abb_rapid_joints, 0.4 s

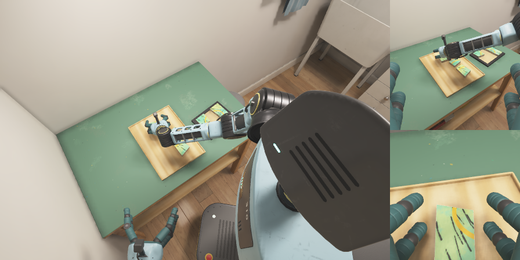R joints 10 19 -18 64 144 55 1, 524 -440 55, 47 -65 -59, -81 -59 0, 66, tips 19 -41 131, 19 41 131, -19 41 131, -19 -41 131. L joints -6 44 -9 137 93 -58 44, 353 54 388, 16 -93 -34, -98 -17 0, 112, tips 19 66 131, 19 -66 131, -19 -66 131, -19 66 131. Torso joints 860. Base. Camera 212 131 1047, 9 -49 -87, -99 -17 -1
T_ROB_R: MoveAbsJ [10.4,19.5,-18.2,63.7,143.6,55.2,1.1], vmax, fine, tool0;
T_ROB_R: g_MoveTo 65.8;
T_ROB_R: Set_thumb [18.6,-40.8,131.2];
T_ROB_R: Set_index [18.6,41.2,131.0];
T_ROB_R: Set_middle [-18.6,40.9,131.1];
T_ROB_R: Set_ring [-18.6,-40.8,131.2];
T_ROB_L: MoveAbsJ [-5.7,44.4,-9.0,136.9,92.7,-57.8,44.4], vmax, fine, tool0;
T_ROB_L: g_MoveTo 111.7;
T_ROB_L: Set_thumb [18.6,66.1,131.0];
T_ROB_L: Set_index [18.6,-66.1,131.0];
T_ROB_L: Set_middle [-18.6,-66.1,131.0];
T_ROB_L: Set_ring [-18.6,66.1,131.0];
Set_torso [860.1];
Set_base [0.0,0.0,0.0];

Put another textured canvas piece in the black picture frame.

T_ROB_R: MoveAbsJ [12.5,17.8,-19.0,57.5,140.6,53.0,4.7], vmax, fine, tool0;
T_ROB_R: g_MoveTo 66.2;
T_ROB_R: Set_thumb [18.6,-40.5,131.2];
T_ROB_R: Set_index [18.6,41.5,131.0];
T_ROB_R: Set_middle [-18.6,40.6,131.1];
T_ROB_R: Set_ring [-18.6,-40.4,131.2];
T_ROB_L: Set_index [18.6,-66.2,131.0];
Set_base [-0.1,0.1,0.0];
